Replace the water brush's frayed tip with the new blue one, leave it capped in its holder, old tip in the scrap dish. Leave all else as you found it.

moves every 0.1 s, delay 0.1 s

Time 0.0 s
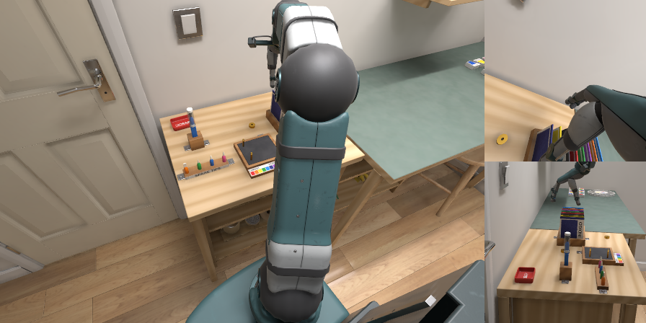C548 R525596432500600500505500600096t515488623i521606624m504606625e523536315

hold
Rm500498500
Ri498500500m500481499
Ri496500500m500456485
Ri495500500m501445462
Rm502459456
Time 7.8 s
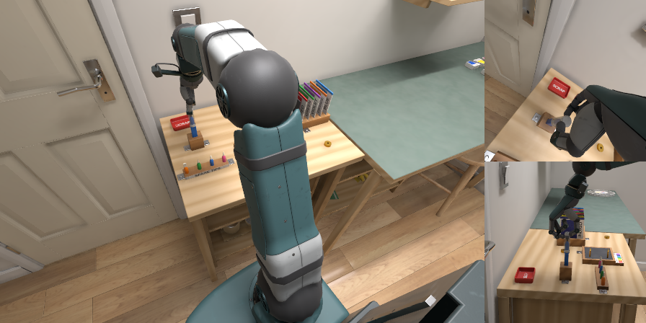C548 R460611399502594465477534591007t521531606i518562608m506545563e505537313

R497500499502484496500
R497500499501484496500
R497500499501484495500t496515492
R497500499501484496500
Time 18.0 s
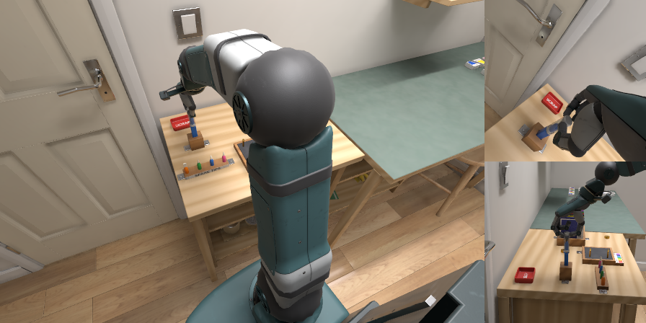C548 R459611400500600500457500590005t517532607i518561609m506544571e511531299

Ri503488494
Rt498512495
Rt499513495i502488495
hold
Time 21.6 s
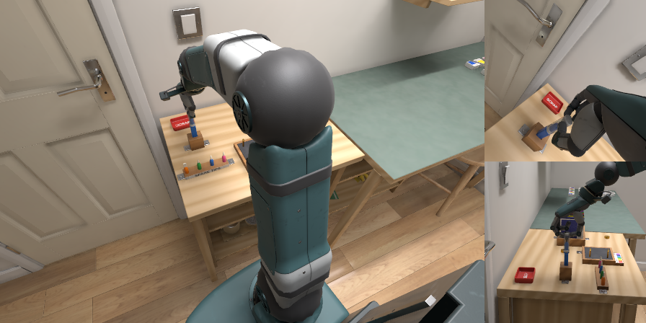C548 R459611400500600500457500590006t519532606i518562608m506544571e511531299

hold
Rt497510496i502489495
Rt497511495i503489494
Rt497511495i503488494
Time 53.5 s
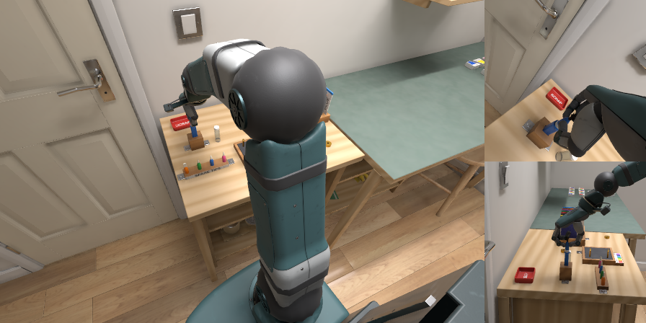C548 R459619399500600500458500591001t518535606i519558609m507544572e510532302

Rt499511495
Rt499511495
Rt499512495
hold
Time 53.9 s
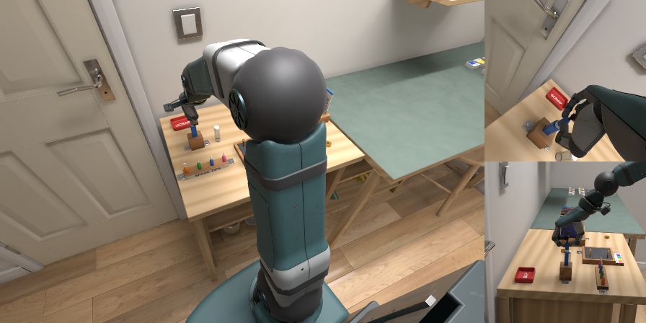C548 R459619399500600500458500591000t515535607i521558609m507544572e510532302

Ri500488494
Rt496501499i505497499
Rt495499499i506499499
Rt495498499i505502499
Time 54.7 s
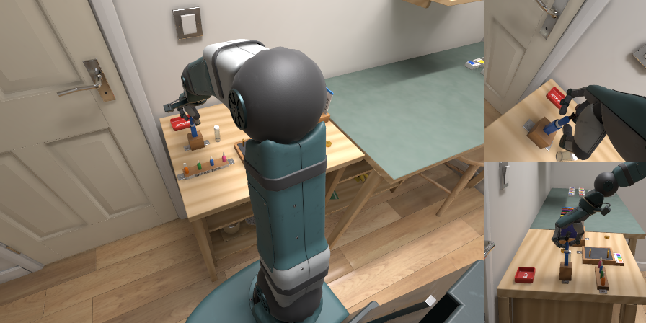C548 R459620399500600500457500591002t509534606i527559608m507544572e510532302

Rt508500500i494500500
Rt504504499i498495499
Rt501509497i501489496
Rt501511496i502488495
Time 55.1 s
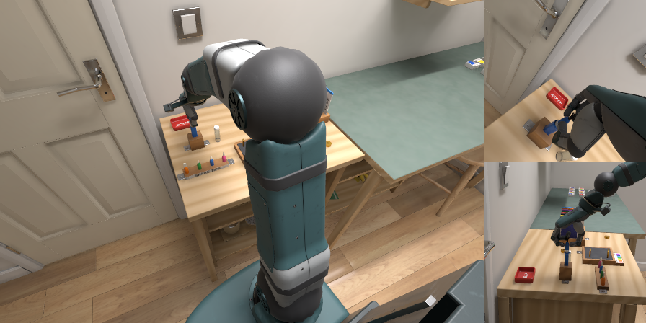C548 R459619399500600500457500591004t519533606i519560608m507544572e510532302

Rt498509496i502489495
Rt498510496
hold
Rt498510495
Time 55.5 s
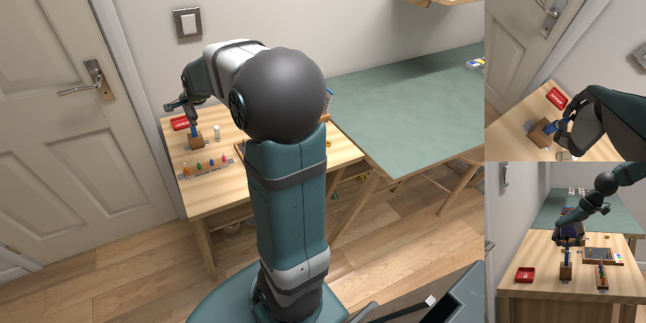C548 R459619399500600500458500591001t518535606i519558608m507544572e510532302

Rt498511495i502489494
Ri502488494
Rt499512495
Rt500512495
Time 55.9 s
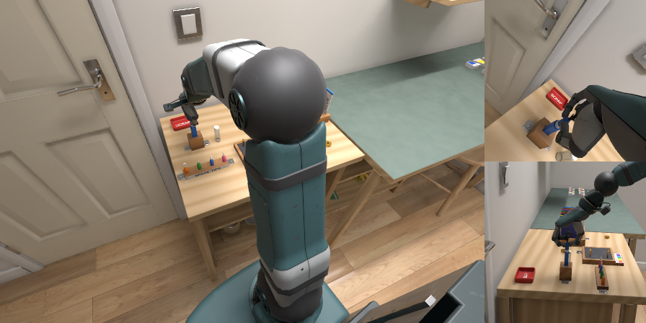C548 R459619399500600500458500591000t516535606i521558608m507544572e510532302

hold
Rt497500500i504499500
Rt495498500i505502500
hold
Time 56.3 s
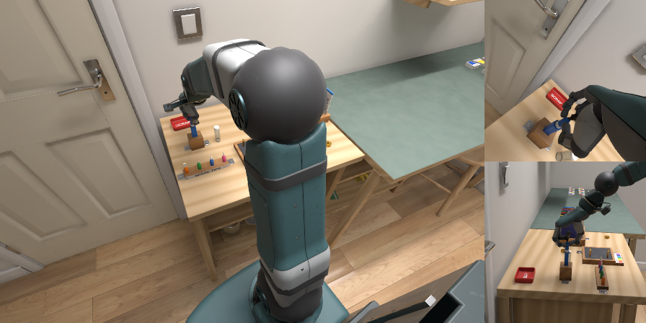C548 R459619399500600500458500591000t511536606i524556608m507544572e510532302

Rt501497500i500504500
Rt507497499i495504499
Rt510497499i491504499
Rt509498500i492502500
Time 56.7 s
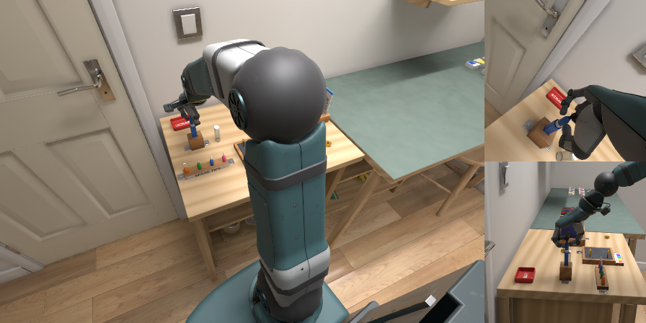C548 R459620399500600500457500591002t509534606i527559608m507544572e510532302

Rt505502499i496497499
Rt502507498i500491498
Rt501511496i502487496
Rt498510497
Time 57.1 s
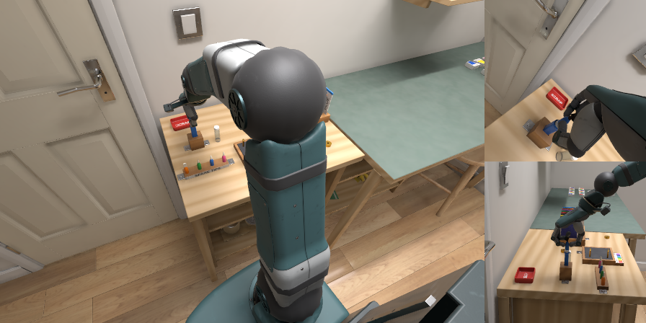C548 R459619399500600500457500591004t519533605i519560607m507544572e510532302

Ri501490495
Ri501490495
Rt498510495i502489494
Rt499511495
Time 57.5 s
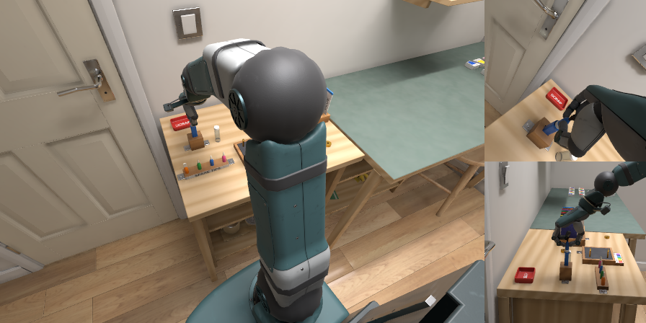C548 R459619399500600500458500591001t518535606i518558609m507544572e510532302

Rt498511495
Rt499512495i500489494
hold
hold
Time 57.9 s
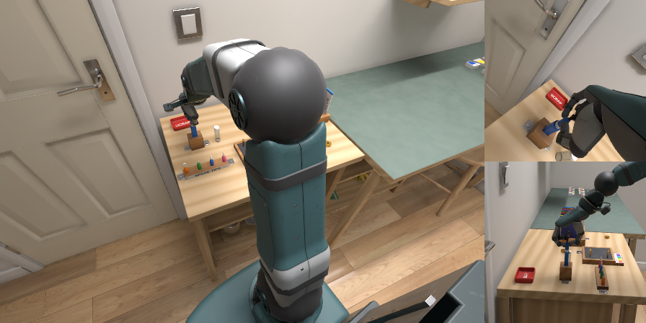C548 R459619399500600500458500591000t514536606i521557609m507544572e510532302

Rt496501499i505497499
Rt494499499i507500499
Ri506501499
R500500500t499498500i502504500
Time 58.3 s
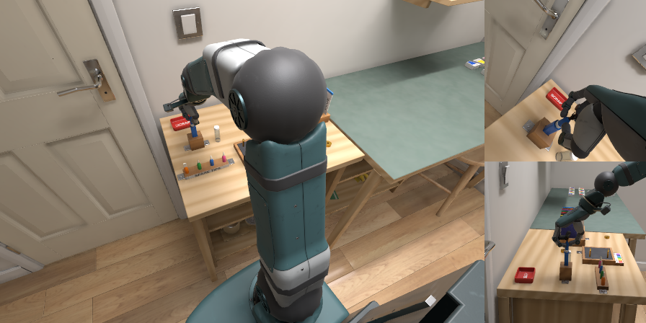C548 R459619399500600500458500591000t510536606i525556608m507544572e510532302

Rt505497500i497504500
Rt509497500i492504500
Rt510497500i491503500
Rt506500500i494499500
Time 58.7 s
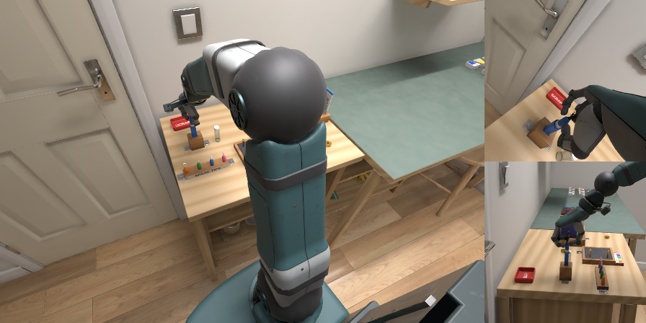C548 R459619399500600500457500591004t512533606i526560608m507544572e510532302

Rt503505498i498493498
Rt501510496i501488496
Rt500511496i502488496
Rt498510497
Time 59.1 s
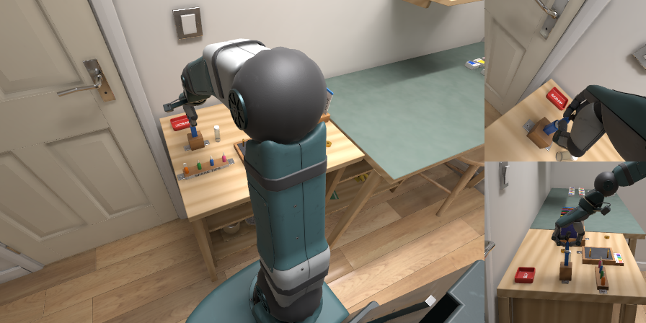C548 R459619399500600500457500591002t519534605i518558607m507544572e510532302

Rt498510496i502490495
Rt498510495i503489494
Rt498511495
hold
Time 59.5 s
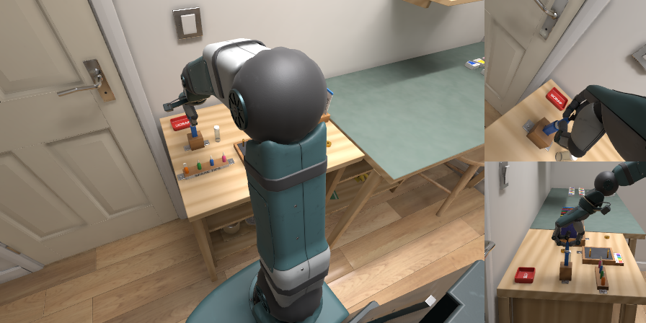C548 R459619399500600500457500591001t518535606i519558609m507544572e510532301

Rt499511495i499489494
Rt500512495
hold
Ri496491495
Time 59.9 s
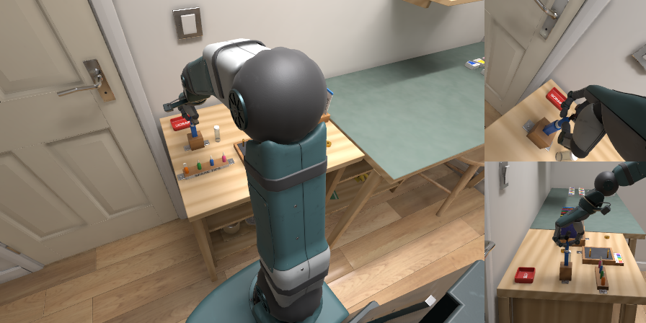C548 R459619399500600500458500591000t512537606i525554608m507544572e510532301

Rt498497501i502503501
Rt496495501i503506501
Rt498495501
R501500501t502496500i499505500
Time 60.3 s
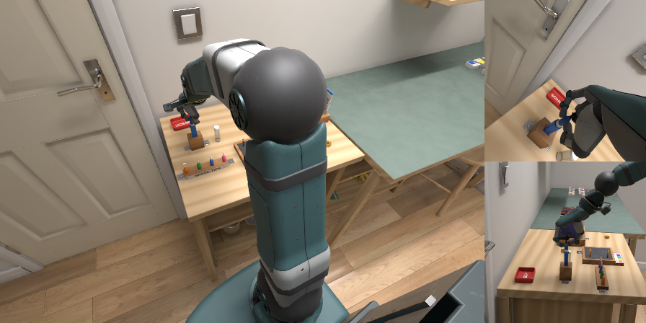C548 R459619399500600500458500591000t509537606i527555608m507544572e510532301

Rt508496500i494505500
Rt510497500i491504500
R500500500t508499500i492501500
Rt504503499i496496499
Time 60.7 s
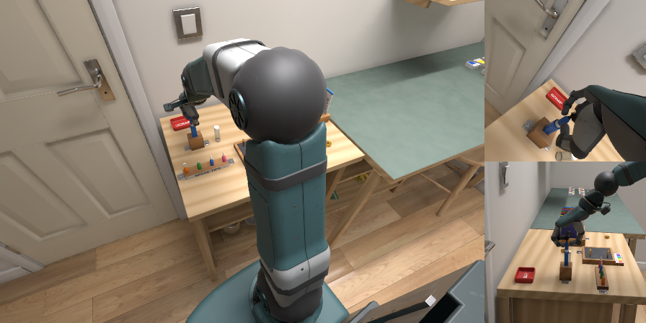C548 R459619399500600500458500591006t515532606i522562608m507544572e510532302

Rt501508497i500490497
Rt501511496i502487495
Rt498509497
Rt498510496i502489495
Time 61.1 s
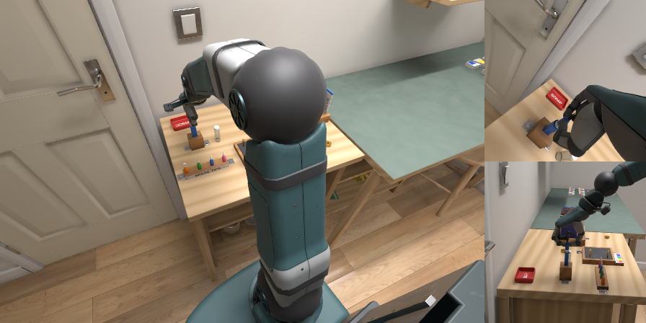C548 R459619399500600500458500591001t519534605i518558608m507544572e510532302

hold
Rt499510495i503489494
Rt498511495
Ri502488494
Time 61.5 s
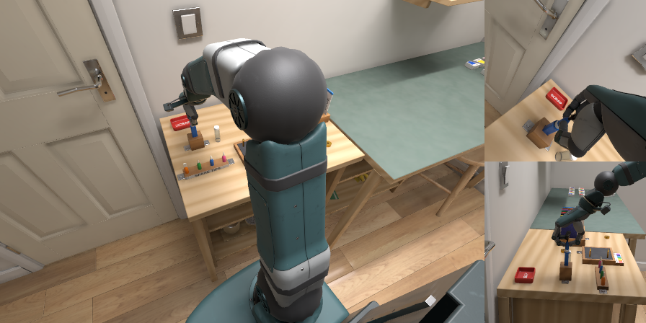C548 R459619399500600500458500591001t517535606i519558609m507544572e510532302

Rt499512495
hold
Ri498489494
Rt497500500i503499499
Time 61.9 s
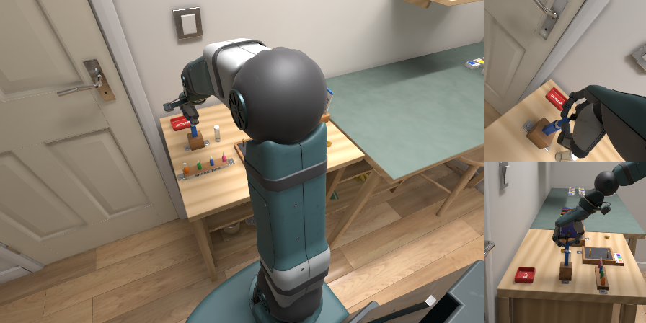C548 R459619399500600500458500591000t512536606i523556609m507544572e510532301

Rt496498500i505502500
Ri504503500
Rt500497500i500504500
Rt505497500i495505500
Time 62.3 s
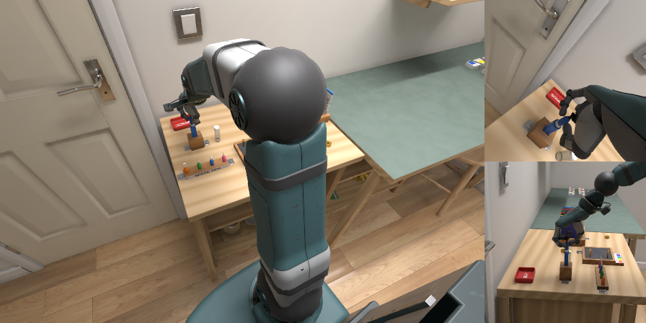C548 R459619399500600500458500591000t508536606i528557608m507544572e510532302

Rt509497500i491504500
Rt510498500i492503500
Rt506501499i495498499
Rt503506498i499492498
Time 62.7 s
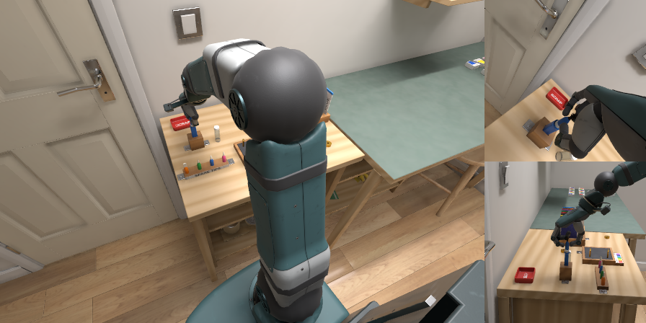C548 R459619399500600500458500591006t517532606i520562608m507544572e510532302

Rt500510496i501487496
Rt498510496i502488495
hold
hold
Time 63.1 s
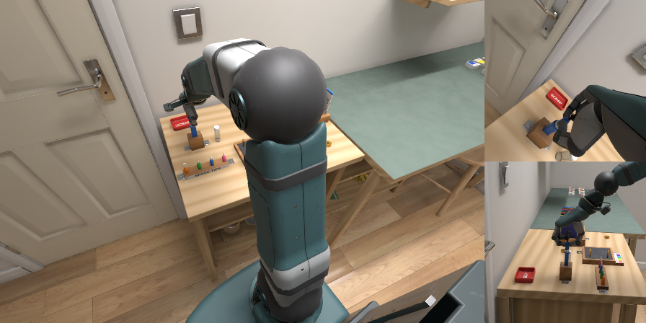C548 R459619399500600500458500591002t519534606i518558608m507544572e510532302

Rt498510495
Rt498511495
Ri503489494
Rt499512495
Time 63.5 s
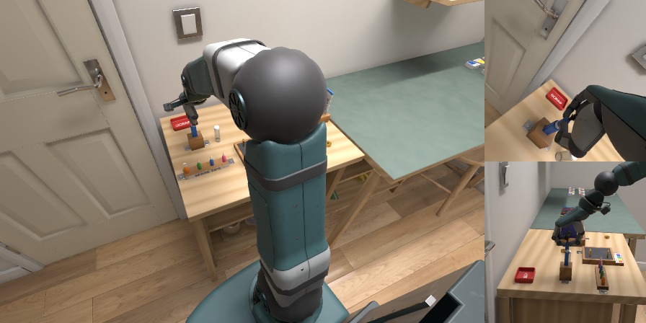C548 R459619399500600500458500591001t516535606i518558608m507544572e510532302

Rt499512495i501488495
Ri498489494
Rt497501500i502498500
Rt496499500i504500499
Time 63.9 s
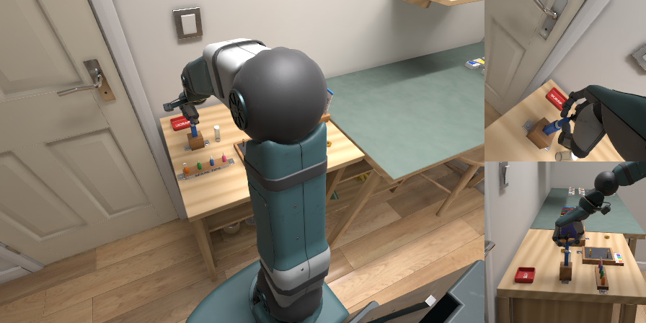C548 R459619399500600500458500591000t512537606i524556609m507544572e510532301

Rt496498500i504503500
Rt499497500i502504500
Rt504497500i498505500
Rt509497500i493504500
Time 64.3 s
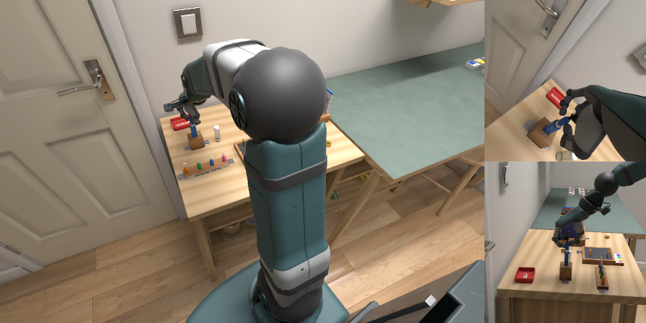C548 R459619399500600500458500591001t508535606i528558608m507544572e510532301

Rt510497500i490503500
Rt507499499i493500499
Rt504504498i498495498
Rt501509497i501489497
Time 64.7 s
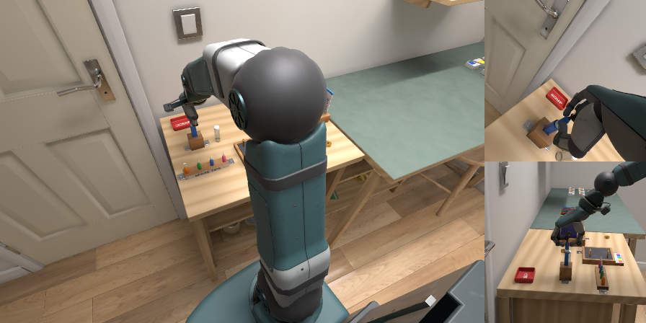C548 R459619399500600500458500591006t517532606i520562608m507544572e510532302

Rt501511496i502488496
Rt498510497i502489496
Rt498510496
hold
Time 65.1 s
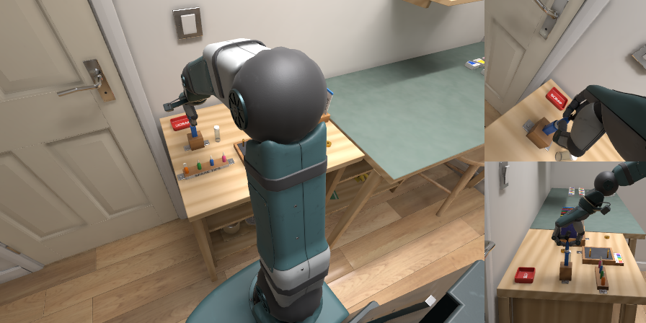C548 R459619399500600500458500591001t519534606i519558608m507544572e510532301

Rt498510495i501489494
Rt498511495
hold
Rt499512495
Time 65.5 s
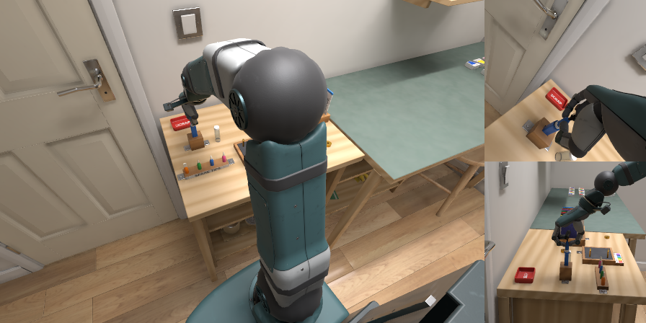C548 R459619399500600500458500591000t516535606i520558609m507544572e510532301

Ri501488495
hold
Rt496500499i505498499
Rt495498499i504503499
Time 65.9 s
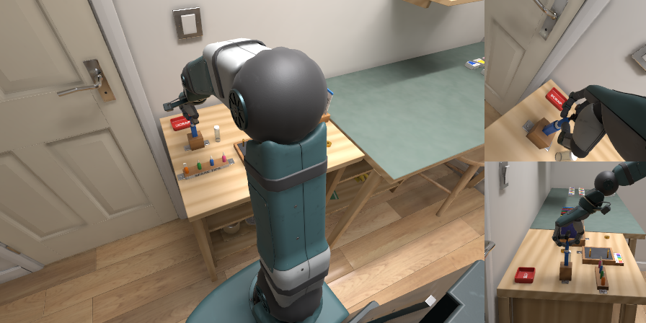C548 R459619399500600500458500591000t513536606i523556609m507544572e510532301

Rt497497500
Rt501497500i500505500
R500499500t507497500i495505500
Rt510497500i491504500
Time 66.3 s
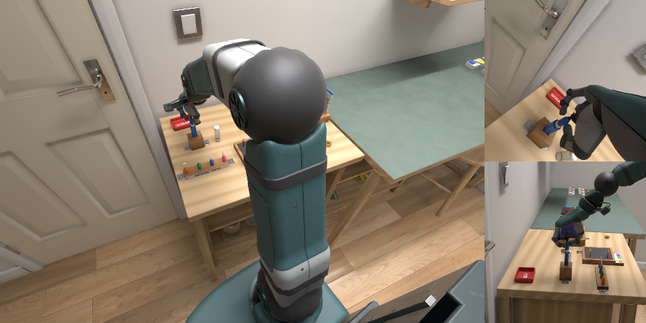C548 R459619399500600500458500591002t509535606i528559608m507544572e510532301

Rt509498500i492501500
Rt505502499i495497499
Rt502507498i500491498
Rt501511496i502488496
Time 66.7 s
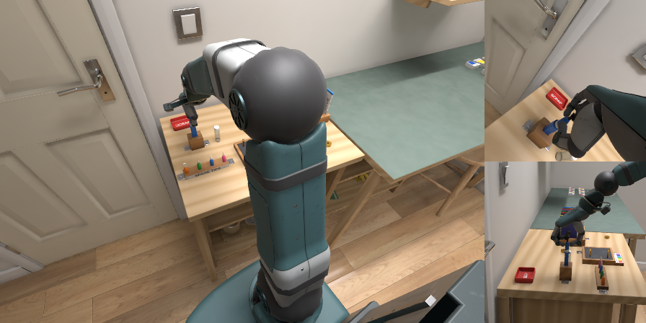C548 R459619399500600500457500591006t519532606i519562608m507544572e510532301

Rt498510497i502489496
hold
hold
Rt499510495i502489494
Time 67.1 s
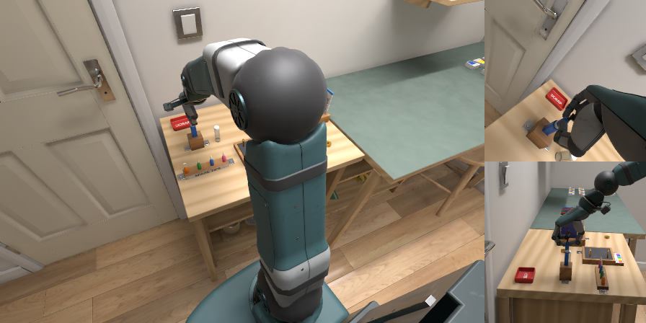C548 R459619399500600500458500591001t518535606i519558608m507544572e510532301

Rt499510495
Rt498511495
Rt499511495i499489494
Rt500512495i499489494
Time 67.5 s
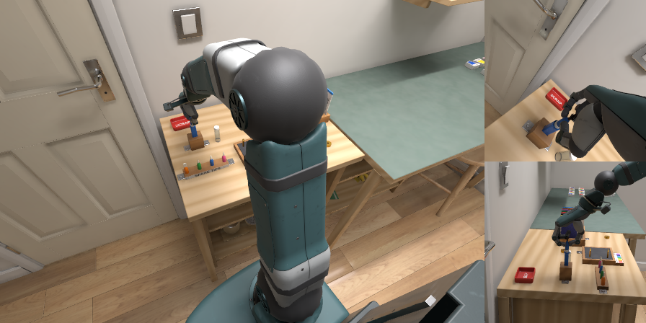C548 R459619399500600500458500591000t515536606i523557608m507544572e510532301

hold
Rt497501500i503498500
Rt496497500i503502500
Ri503504500
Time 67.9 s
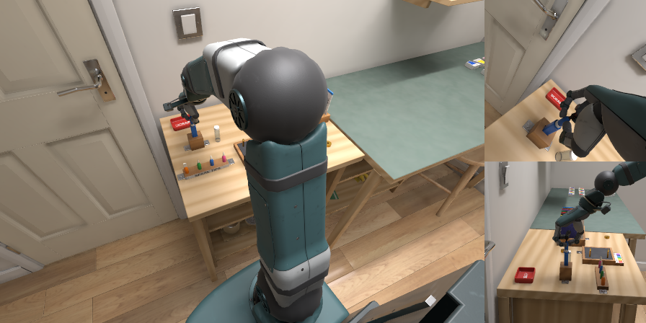C548 R459619399500600500458500591000t511539606i526554608m507544572e510532301

Rt499496500i501505500
Rt504497500i496505500
Rt509497500i492505500
Rt510497500i491503500
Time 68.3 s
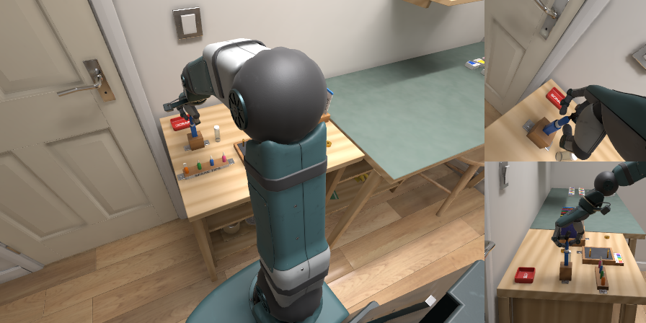C548 R459619399500600500457500591003t509534606i527560608m507544572e510532301

Rt507500500i494499500
Rt503505498i498493498
Rt501510497i501488496
Rt501511496i502488496
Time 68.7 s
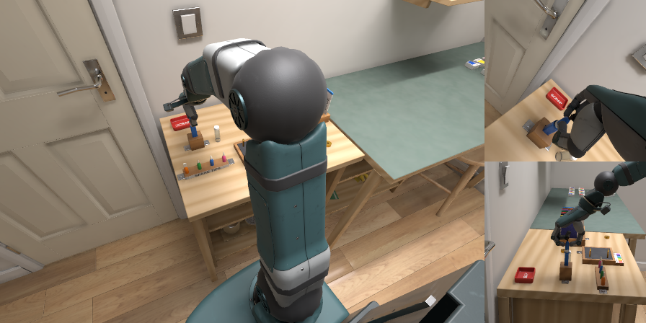C548 R459619399500600500457500591003t519533605i518560608m507544572e510532301

Rt498510497
Rt498510496i502489495
Rt498510495
Rt498510495
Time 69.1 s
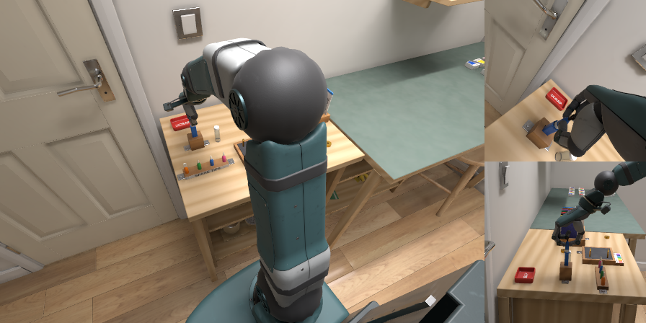C548 R459619399500600500457500591001t518535606i518558609m507544572e510532301

Rt498511495i503489494
Rt498512495
hold
Rt500512495i500489494
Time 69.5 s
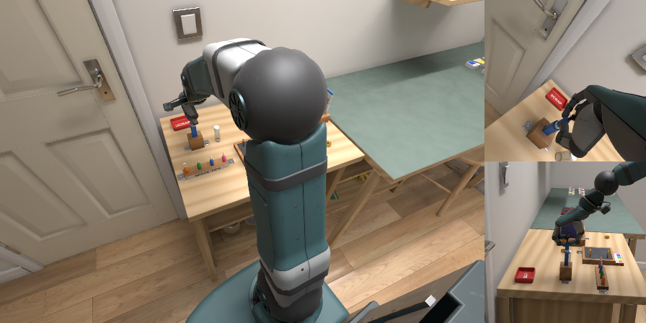C548 R459619399500600500458500591000t515536607i522557609m507544572e510532301

hold
Rt496499499i504499499
Rt496497500i504503500
Rt498495500i503504500
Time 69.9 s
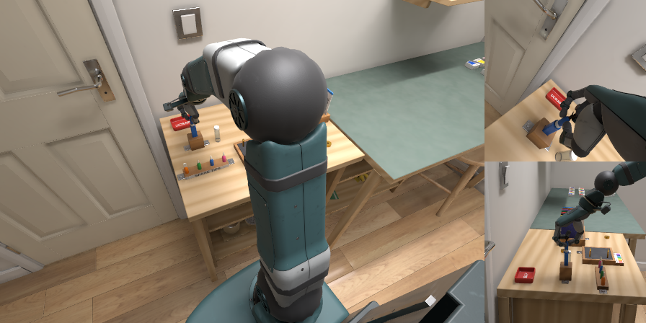C548 R459619399500600500458500591000t510539606i526554608m507544572e510532301

Rt502496500i498505500
Rt507496500i493505500
Rt510497500i490504500
Rt509499500i493501500
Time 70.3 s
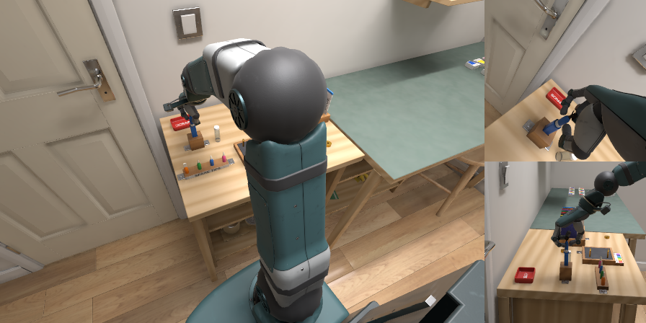C548 R459619399500600500457500591003t510534606i527560608m507544572e510532301

Rt505503499i497495499
Rt501508498i500490497
Rt500511496i501487495
Rt498510497i502489496
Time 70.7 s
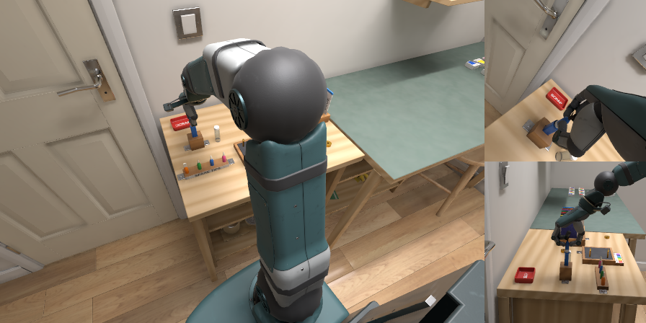C548 R459619399500600500457500591003t519533605i519559607m507544572e510532301

Rt498510496i502489495
hold
Rt498510495i503489494
Rt498511495
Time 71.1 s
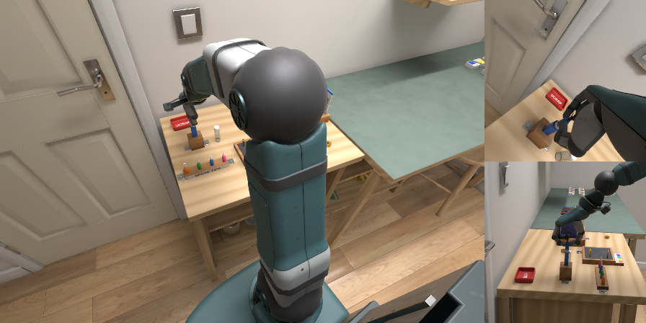C548 R459619399500600500458500591001t518535606i518558609m507544572e510532301

hold
Rt499512495i499489494
hold
Rt501512495i499489494
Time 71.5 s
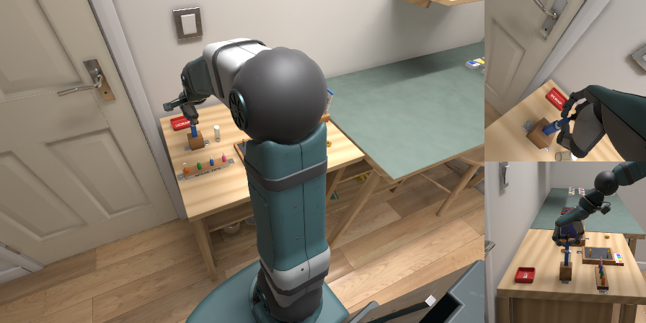C548 R459619399500600500458500591000t514536606i523557609m507544572e510532301

Rt497501499i505498499
Rt495498499i505501499
Ri503504500
Rt500496500i500505500
